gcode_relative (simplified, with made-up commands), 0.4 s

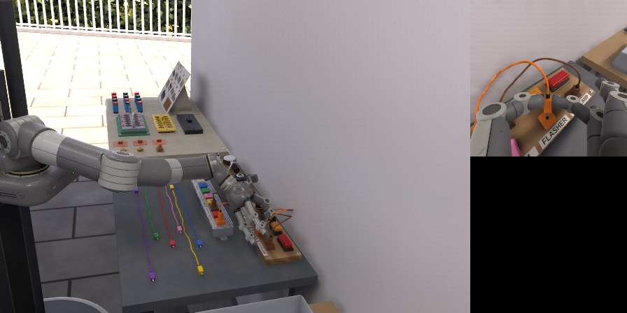R 827 169 81, 81 -19 -56, -25 -97 -4, 9, tips 0 -18 157, 30 95 176, 0 14 160, -30 97 176. Base. Camera 910 -1108 863, -15 91 -39, 98 19 6

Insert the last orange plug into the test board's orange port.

G91 G1 X-2.2 Y0.2 Z-16.2 A0.0 B0.0 C0.0 S0.0
M100 (thumb) 0.0 -1.1 1.0
M100 (index) 0.0 2.3 -1.1
M100 (middle) 0.0 1.4 -0.4
